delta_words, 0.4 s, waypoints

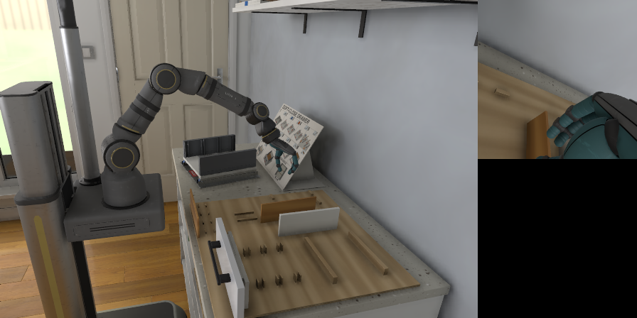R 168 462 1064, -1 100 1, 94 1 -33, 22, tips 13 22 105, 17 57 106, 4 57 105. Base. Camera 627, 1 37 93, 100 -2 0

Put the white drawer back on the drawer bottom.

R right 32 down 1 near 75 tipnear 1 cw 33 open 1t500500500i500500500m500500500 B500500500
